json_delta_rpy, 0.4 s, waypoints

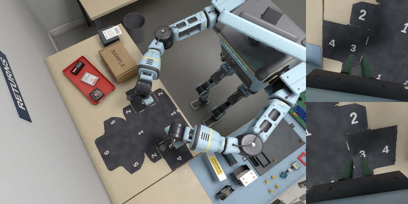R 623 -107 873, 0 0 -100, 4 -100 0, 23. L 608 165 893, 0 1 -100, 3 -100 -1, 24. Base. Camera 789 270 1958, -18 -31 -94, -87 50 0

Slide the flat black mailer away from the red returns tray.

{"right": {"position": {"x": 0.9, "y": 0.3, "z": -37.4}, "rotation": {"roll": 0.2, "pitch": 0.0, "yaw": 0.0}, "grip": 0.00}, "left": {"position": {"x": 0.1, "y": 0.8, "z": -52.2}, "rotation": {"roll": -0.1, "pitch": -0.3, "yaw": 0.1}, "grip": 0.00}, "base": {"forward": 0.0, "left": -0.1, "turn_left": 0.0}}
